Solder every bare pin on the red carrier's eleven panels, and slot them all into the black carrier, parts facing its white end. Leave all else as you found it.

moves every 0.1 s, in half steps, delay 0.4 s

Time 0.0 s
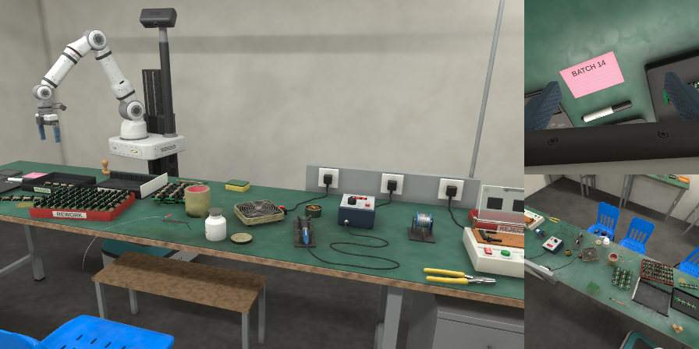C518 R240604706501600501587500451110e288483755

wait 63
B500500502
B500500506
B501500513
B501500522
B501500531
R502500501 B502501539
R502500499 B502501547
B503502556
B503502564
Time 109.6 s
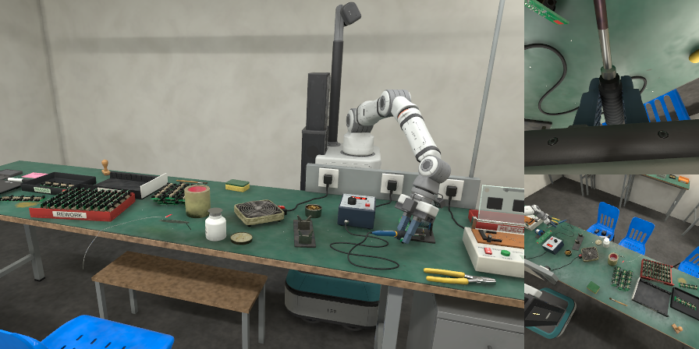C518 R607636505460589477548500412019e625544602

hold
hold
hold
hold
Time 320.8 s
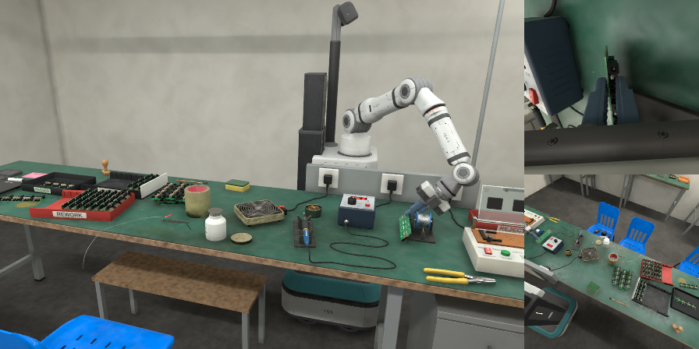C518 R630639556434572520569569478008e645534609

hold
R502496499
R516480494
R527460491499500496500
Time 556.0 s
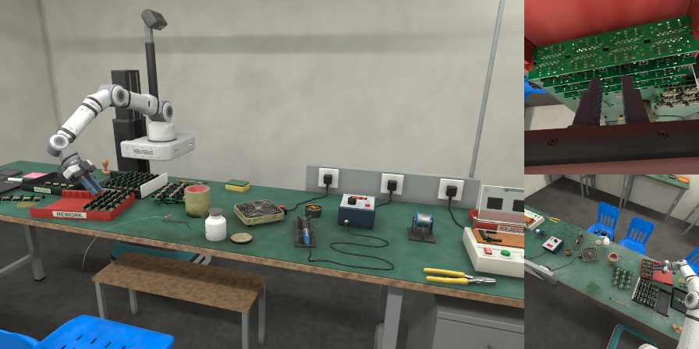C518 R346630590563576484529496596020e332544680

R499498510514532510500
R501498511516532511500
R501498511516532511500
R501498513516532511500
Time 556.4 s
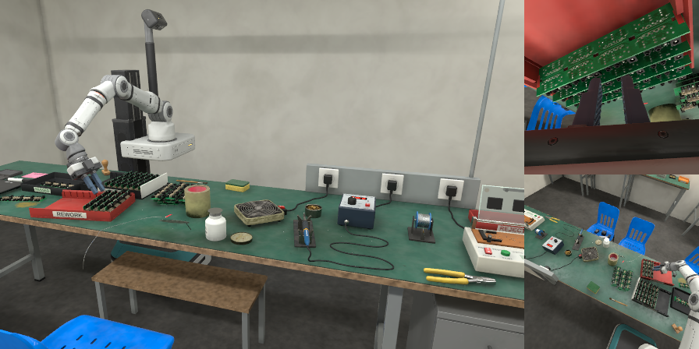C518 R346630592551583480551489585020e336534682

R501498513516530511500
R499498512513530512500
R499498512513532512500
R501498513516532511500
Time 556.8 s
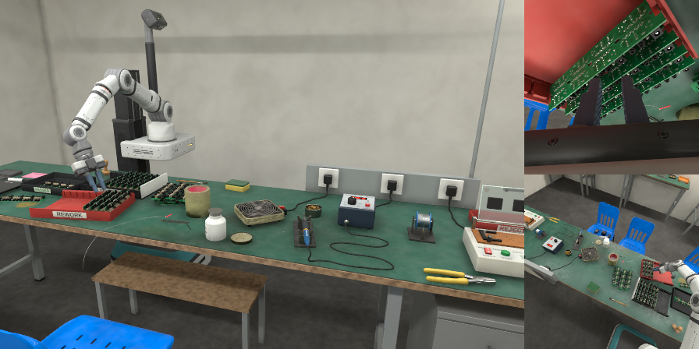C518 R346629595540589478571486569020e340528685

R501498513516532511500
R500498515516532511500
R500496515516532511500
R500498515516532511500
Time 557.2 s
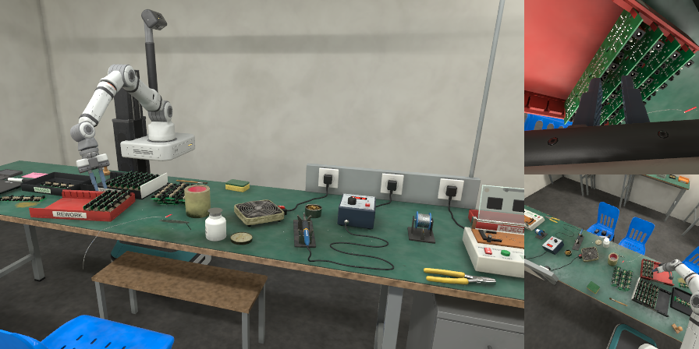C518 R345629597527594480586486549020e344524686

R501498513514532510500
R503498513514532510500
R500496515516532511500
R500498515516530511500
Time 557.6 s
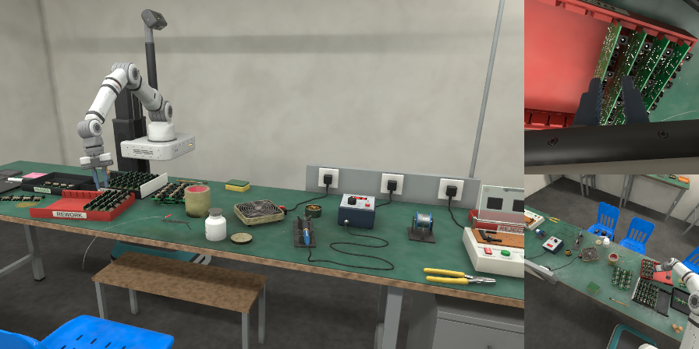C518 R345629600515598486596489526020e348522687

R501498513512526510500
R502498509507516506500
hold
hold
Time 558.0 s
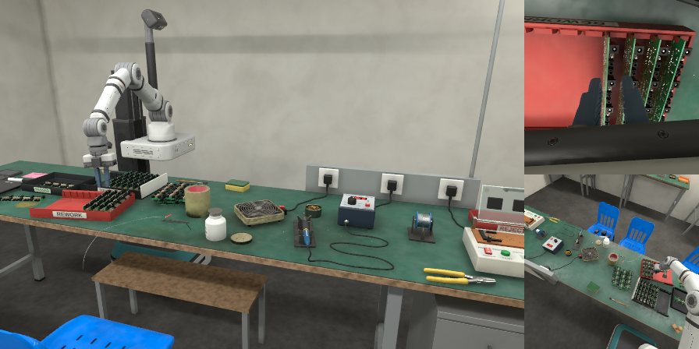C518 R345628603505600495600495501020e351522686

hold
hold
hold
hold
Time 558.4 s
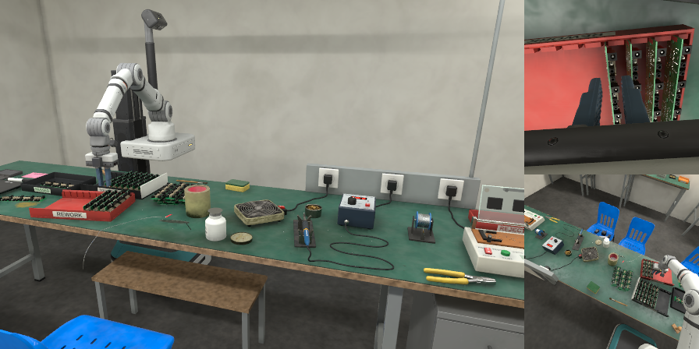C518 R346628605500600500599500489020e352523686

hold
hold
hold
hold
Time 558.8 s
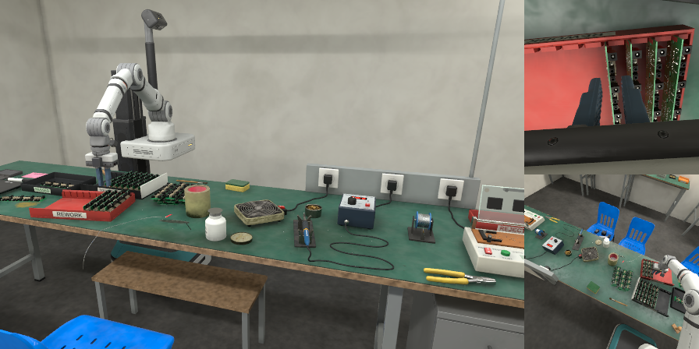C518 R346628605500600500599500489020e352523686

R500500500
hold
hold
hold
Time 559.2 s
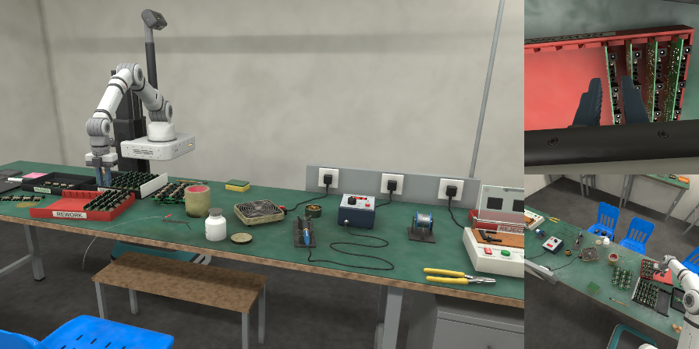C518 R346628605500600500599500489020e352523686

R500500500
hold
hold
R500520500
